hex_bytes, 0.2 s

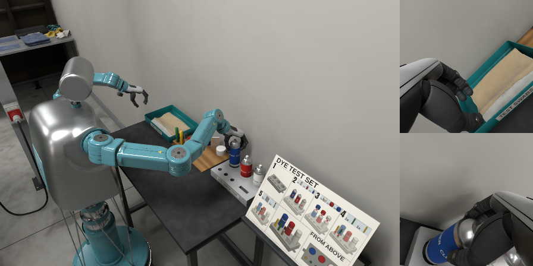R 129 892 1144, 0 100 0, 98 0 20, 44, tips 15 16 124, 22 75 125, 4 75 125. L -376 847 1525, 12 99 7, -85 14 -52, 33, tips 15 -23 124, 21 -71 125, 4 -71 125. Base. Camera 1038, -2 57 82, 100 4 0

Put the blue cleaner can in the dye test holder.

81380186B800800800B1A800800800800800800800800800800800800800800800A7D800800800800800800800800800800800800
